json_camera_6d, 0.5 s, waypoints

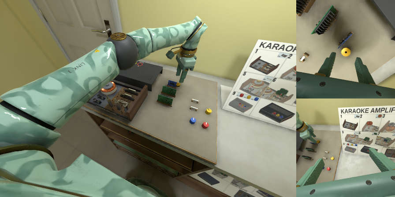R 400 -56 156, 5 -7 100, 100 6 -4, 110. L 168 -115 539, -1 65 76, -11 -75 65, 48. Base. Head 24 49. Camera 1261, 0 -65 -76
{"right": {"position": [0.400, -0.056, 0.156], "rotation": [0.052, -0.996, -0.070, 0.998, 0.055, -0.042], "gripper": 0.110}, "left": {"position": [0.168, -0.115, 0.539], "rotation": [-0.994, 0.077, -0.074, -0.107, -0.752, 0.651], "gripper": 0.048}, "base": [0.000, 0.000, 0.000], "head": [0.420, 0.862]}

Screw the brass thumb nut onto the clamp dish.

{"right": {"position": [0.400, -0.056, 0.156], "rotation": [0.052, -0.996, -0.070, 0.998, 0.055, -0.041], "gripper": 0.110}, "left": {"position": [0.168, -0.084, 0.578], "rotation": [-0.995, 0.079, -0.068, -0.105, -0.758, 0.644], "gripper": 0.048}, "base": [0.000, 0.000, 0.000], "head": [0.420, 0.861]}
